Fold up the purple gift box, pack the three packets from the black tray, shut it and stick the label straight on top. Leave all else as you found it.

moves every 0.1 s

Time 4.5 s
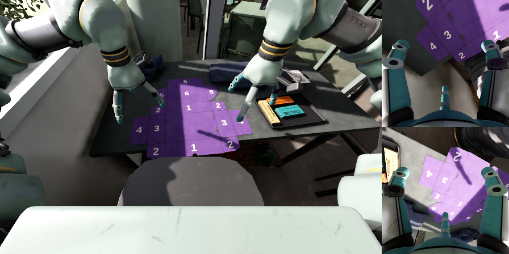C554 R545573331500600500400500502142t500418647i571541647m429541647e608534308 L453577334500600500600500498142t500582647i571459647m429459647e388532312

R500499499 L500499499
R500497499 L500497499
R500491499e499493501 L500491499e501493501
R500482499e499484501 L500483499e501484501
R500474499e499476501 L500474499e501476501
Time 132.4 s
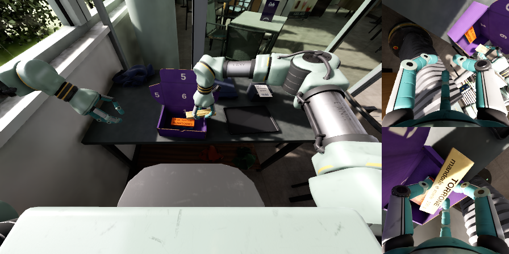C554 R509620359500600500512500401041t500464647i519514645m479514645e570546328 L423599338557582504529475592035t500525647i522487646m478487647e358542273

R427513505501523500500
R450525502501516501500
R474535499501509501500
R493536498
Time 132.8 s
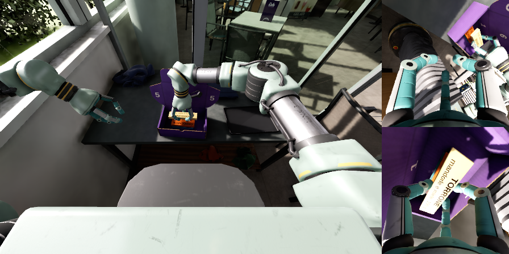C554 R489628361500600500490500401041t500464647i519514645m479514645e550554329 L424599338558582504529475592035t500525647i522487646m478487647e359542273

R500529498t500509497i497495498m502495498
R501516499t500503499i499498499m501498499
Rt500499500i501500500m499500500
Rt500498500i502501500m498501500
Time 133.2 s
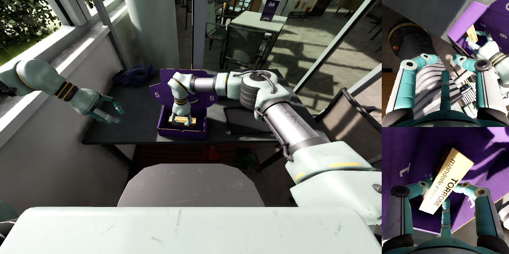C554 R488636361500600500489500401043t500462647i519515645m479515645e548559329 L424599338557582504529475592035t500525647i522487646m478487647e358542273

Rt500498500i503501500m497502500
Rt500497500i504502500m496502500
Rt500495500i512505501m490504501
Rt500496500
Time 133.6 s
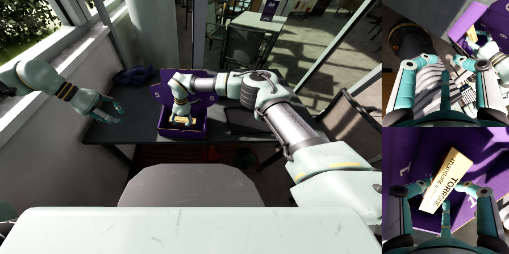C554 R488636361500600500489500401053t500458647i525518645m474517645e549559329 L424599338558582504529475592035t500525647i522487646m478487647e358542273

Rt500500499i509503501m492503501
Rt500503500i505501501
R501495499
R501476499
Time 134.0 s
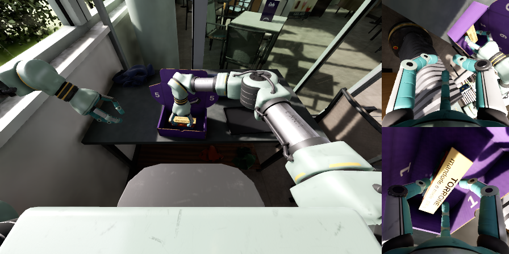C554 R488636361500600500489500401064t500459647i534520647m466520646e549559329 L424599338558582504529475592035t500525647i522487646m478487647e358542273

R498456499t500499500i502500500m498501501
R487450494t500499500
R476459486
R474475485
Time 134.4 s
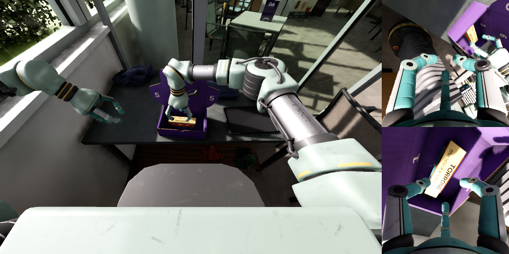C554 R484622360500600500489500401066t500459647i535520647m464521647e547550329 L424599338557582504529475592035t500525647i522487646m478487647e358542273

R481487489
R491495494
hold
hold
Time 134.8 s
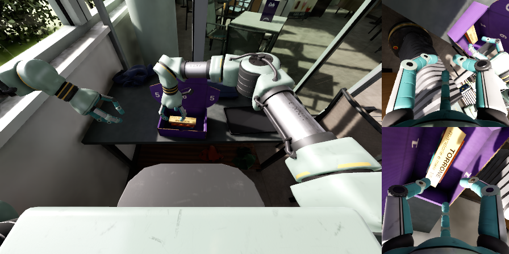C554 R479619357500600500489500401067t500459647i536520647m464521647e543548329 L424599338558582504529475592035t500525647i522487646m478487647e359542273

hold
hold
R502514492 L511491518495496492500
R503529487500499500500 L523483538490492484500
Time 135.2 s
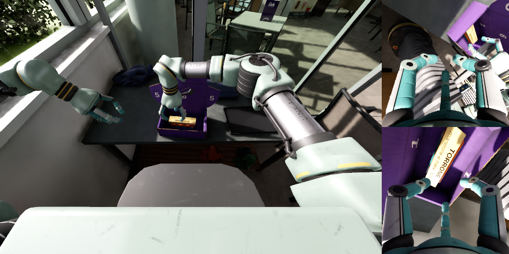C554 R479619357500600500489500401067t500459647i536520647m464521647e543548329 L424598340559581503528476593035t500525647i522487646m478487647e359542275

R504537485 L533478553486489478500e526499553
R503531489500499500500 L535477557486488476500
R502518491 L534477556486488476500
R501506492 L533476554486488476500
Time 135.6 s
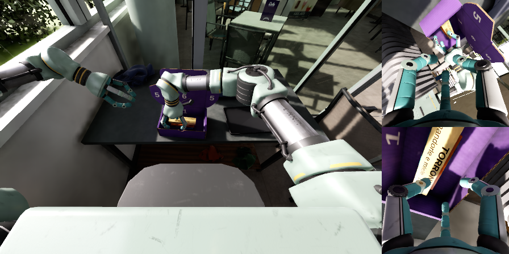C554 R479631352500600500490500400067t500459647i536520647m464521647e544556329 L437590359579562500509489599035t500525647i522487646m478487647e368543292

R500500493 L533476553487488476500
L533476553487487476500
Ri500501500 L532479550487488477500
L529481544489490480500
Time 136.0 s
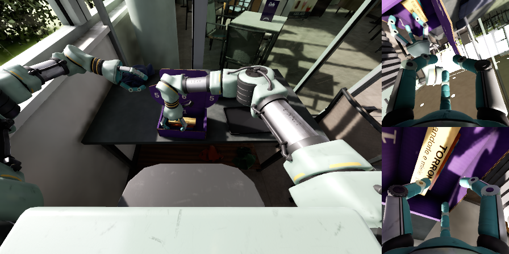C554 R479631351500600500490500400066t500459647i536520647m464520647e544556329 L449581379593536504494506600035t500525647i522487646m478487647e381550307

Rm500500499 L520487528493493487500
hold
hold
Ri500502500
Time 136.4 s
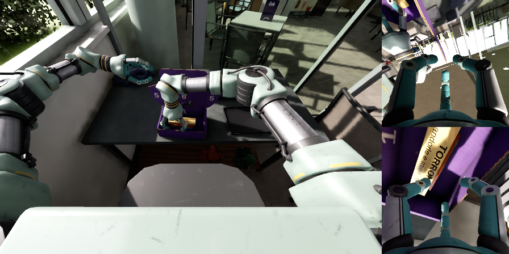C554 R479631351500600500490500400066t500459647i536520647m465520646e544556328 L453578386596526507489514598035t500525647i522487646m478487647e387553312

Ri500502500
Rm500501501
L502499499
L508499498502501500500
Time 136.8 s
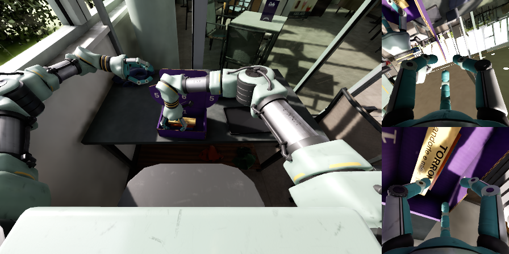C554 R479631351500600500490500400067t500459647i536521647m464521647e544556329 L453578386596526507489513598035t500525647i522487646m478487647e387553312

L518499495505502500500
L528498493509503501500
L532499492512504501500
L528499492520506502500
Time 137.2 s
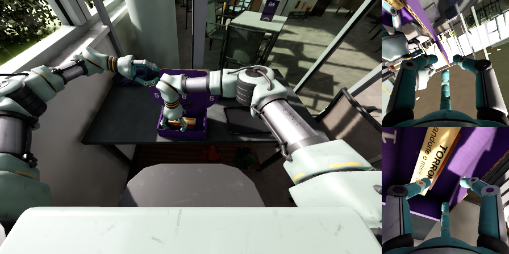C554 R479631351500600500490500400067t500459647i536521647m464521647e544556329 L462578384596526506493502600035t500525647i522487646m478487647e387553312

Rm500500499 L520501493533509503500
R501499499 L510502493547512504500e501510500
L504504491556515504500e499512498
L501506487560516505500
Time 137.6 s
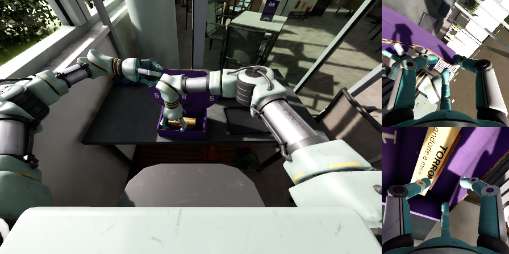C554 R479631351500600500490500400067t500459647i536521647m464521646e544556329 L466580382596526506509448585035t500525647i522487646m478487647e387557311

Rm500500501 L500509482562517505500
L499512480563517505500
L499516479563517505500
L500519482562517505500
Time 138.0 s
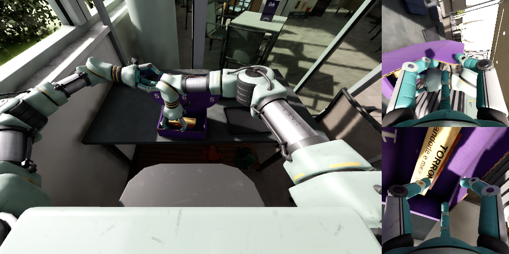C554 R479631351500600500490500400067t500459647i536521647m464520647e544556329 L465584376596526507524405522036t500531648i514484645m478487647e383563307

L501523486563517505500t500495498i508502502
L502525491563517506500t500493498i510502503e503523496
L503527497563517506500t500491497i512501503e508522500
L503523502556516505500t500490497i512502503
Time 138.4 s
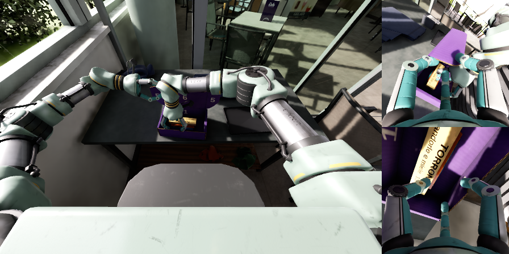C554 R479631352500600500490500400066t500459647i536521647m464519647e544556329 L465593373596526507525420445037t500530648i519487646m478487647e382572304

Rm500502499 L504519504545513504500t500489497i512502503
Ri500499500m500503499 L502512503530508503500t500490497i511501502
Lt500491497
L502497498493499500500
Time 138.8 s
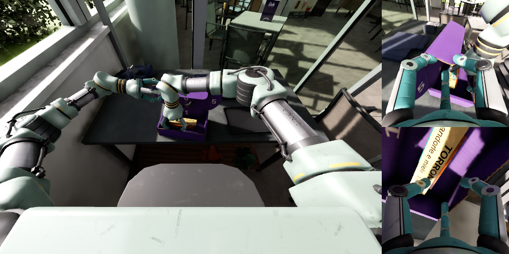C554 R479632351500600500490500401066t500459647i536521647m464519646e544556329 L465597374596526507521444420036t500526647i523487647m478487647e384576303

Rm500504500 L501488495468493498500i508502501
L501480494449487496500
Rm500504501 L501475495440484495500
Rm500504501 L501476497438483495500i504504500e496477505
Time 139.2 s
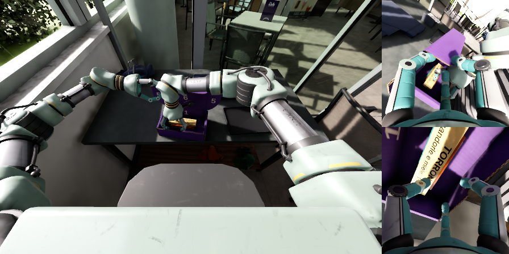C554 R479632351500600500490500401067t500459647i536521647m464522646e544556329 L465591373596526507527408470036t500522645i527486648m478487647e382572303

L500479498438484495500t500497499i502504499e498476506
L495485499445485496500t500499500i500504499
Rm501501500 L488490500457488497500t500501500i498503499
Rm501500500 L478494501472492498500i495500499
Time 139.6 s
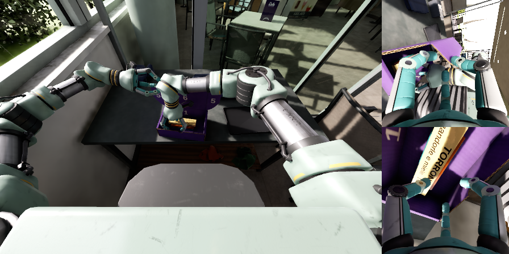C554 R479632351500600500490500400068t500459647i536521647m464523647e544556329 L462586373596526506522409535035t500521645i528490647m478487647e380564304

L469497501t500504501i495498499
L469497501i496498499
Rm501499500 L478498501t500503501
L490498500t500502501
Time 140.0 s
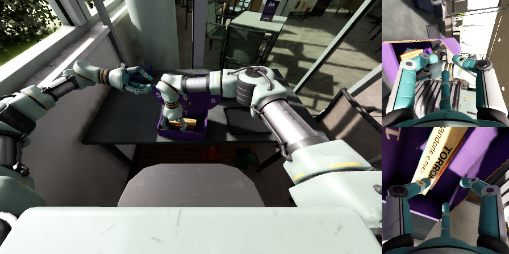C554 R479632351500600500490500400067t500459647i536521647m464522647e544556329 L452586374596526507521412542035t500525646i523488646m478487647e378563302

L497499499
Rm501499500 L501499498500500500500
L501499498
Rm500499500
hold
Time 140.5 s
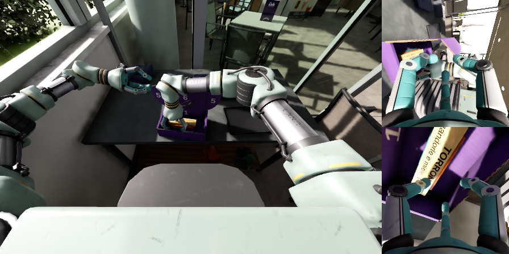C554 R479632351500600500490500400066t500459647i536521647m465521647e544556329 L452586374596526506521412542036t500526647i523488646m478487647e378563302

R502489499 L489500501t500508500i506496500m493496500
R503474498 L466503504
R513463497503499502500t500505500i496497500m505497500 L452507511499497502500
R527466493507498505500 L454512518497492504500
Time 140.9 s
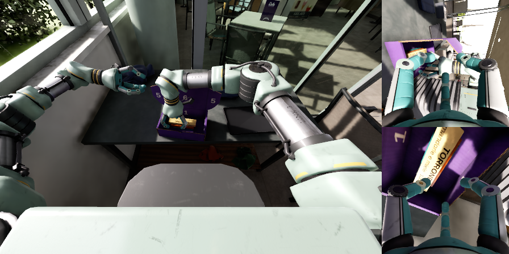C554 R480625351500600501491501400064t500460647i535520647m465520647e546552329 L442587376596526507521412542050t500533647i528484646m472484647e377563302

R546475490510497509500t500505500i496498500m505497500 L472518528494485507500
R560483487513497512500t500502500i498499500m502499500 L494525539491478511500
R569488486514496513500t500507498i492496498m508496498 L509529546490472514500
R571490485515496513500t500502500i498499500m501500500 L516530549489470515500e515494516
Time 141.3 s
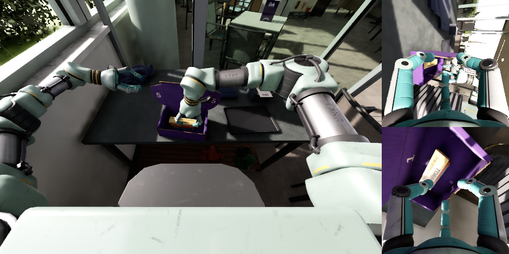C554 R498618348487598516493515401052t500466646i530517646m471517646e575548326 L436596390589539526519419555051t500534647i529484646m471483647e380563304

R570491486515495513500t500504499i495497499m505497499 L513523540492474512500
R567490488516495513500t500498501i502501501m497501501 L508512523495484507500
R564489496517495513500
R558487507518495513500i502501501 L501499500
